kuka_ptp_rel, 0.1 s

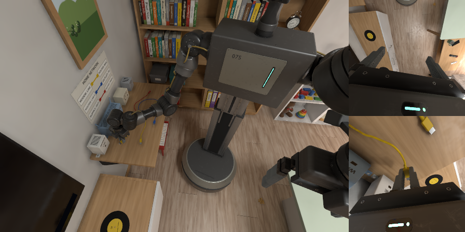R joints 15 12 30 84 40 -99 -65, 433 -553 74, 11 -1 -99, 11 99 0, 14. L joints 137 -6 -143 54 -84 69 129, 590 143 636, 0 0 -100, 0 100 0, 110. Torso joints 928. Base. Camera 754 -44 969, -56 -26 -79, -42 91 0

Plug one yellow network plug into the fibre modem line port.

R: PTP_REL {A1 0.99, A2 0.63, A3 -1.43, A4 -1.78, A5 2.77, A6 0.64, A7 5.41}
R: GRIP(0.0)
L: PTP_REL {A1 -0.04, A2 -0.06, A3 -0.16, A4 -0.09, A5 0.08, A6 0.13, A7 -0.04}
